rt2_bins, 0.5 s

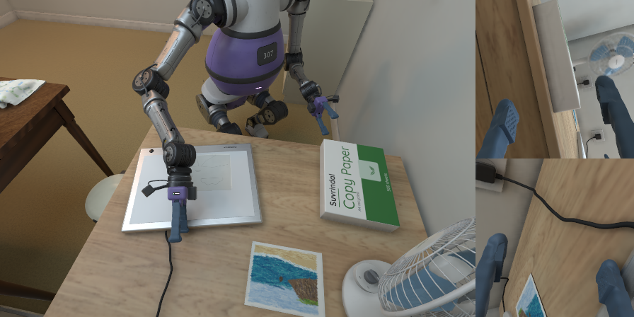R 635 -686 694, 73 -47 -51, -44 26 -86, 98. L 563 15 649, 92 -37 -7, 7 -3 100, 86. Camera 891 -687 1298, -49 36 -80, 58 82 1

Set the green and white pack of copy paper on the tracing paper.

0 127 136 128 130 128 132 0 128 128 128 128 128 128 36
